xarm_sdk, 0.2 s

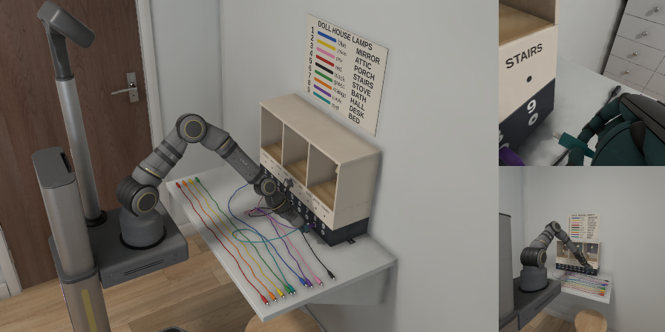R 571 -160 66, 49 19 -85, 10 -98 -17, 1, tips 15 29 90, 15 47 91, 5 38 53. Base. Camera -234 -1272 1189, 40 74 -54, 88 -47 0
arm.set_servo_cartesian([571.0, -159.6, 66.0, -168.7, -30.0, -0.2])
arm.set_gripper_position(15)
arm.move_thumb(15.1, 28.6, 89.6)
arm.move_index(15.4, 47.2, 91.2)
arm.move_middle(5.4, 38.1, 52.8)
base.move(0.0, 0.0, 0.0)

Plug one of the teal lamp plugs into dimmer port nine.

arm.set_servo_cartesian([595.6, -174.5, 34.6, -168.5, -30.1, -4.3])
arm.set_gripper_position(1)
arm.move_thumb(17.2, 44.1, 81.6)
arm.move_index(18.6, 32.7, 81.3)
arm.move_middle(5.4, 38.1, 52.2)
base.move(0.0, 0.2, 0.0)
